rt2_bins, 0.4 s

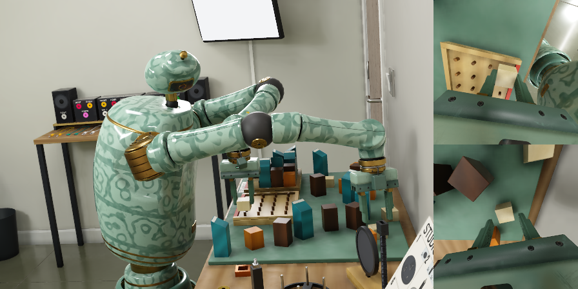R 708 -218 69, 4 -12 -99, 96 29 0, 54. L 341 -80 81, 1 -1 -100, -100 -1 -1, 37. Base. Camera 608 -1713 638, -19 95 -23, 98 17 -10

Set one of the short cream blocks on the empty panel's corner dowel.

0 127 129 123 128 128 128 130 128 128 125 128 129 127 254 128 128 128
